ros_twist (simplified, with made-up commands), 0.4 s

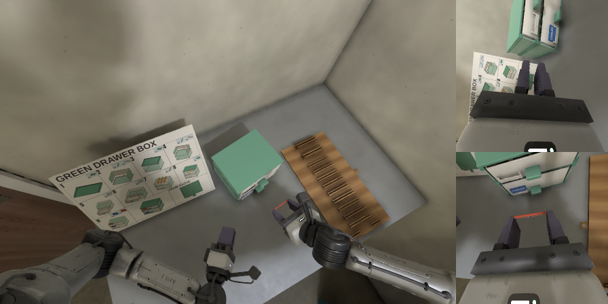R 364 -120 148, 45 56 -70, 78 -63 0, 49. L 251 27 135, 96 5 -26, -24 -28 -93, 13. Base. Head 17 66. Camera 217 18 815, 39 12 -91, 30 -95 0

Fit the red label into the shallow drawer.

right_twist: {linear: {x: 0.016, y: 0.151, z: 0.005}, angular: {x: -0.04, y: -0.09, z: 0.03}}
right_gripper: {position: 0.046}
left_twist: {linear: {x: 0.000, y: 0.000, z: 0.000}, angular: {x: 0.00, y: 0.00, z: 0.00}}
left_gripper: {position: 0.013}
cmd_vel: {linear: {x: 0.000, y: 0.000}, angular: {z: 0.000}}
head: {pan: 0.00, tilt: 0.00}
